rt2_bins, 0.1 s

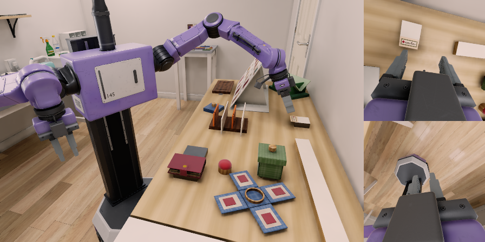R 344 -302 942, 0 3 -100, -10 -100 -3, 26. L 602 492 904, 39 16 -91, 51 -86 6, 76. Base. Camera 961 -382 1303, -68 56 -47, 66 75 -5

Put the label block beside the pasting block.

0 126 123 130 129 127 124 185 133 139 123 132 127 129 50 128 128 128
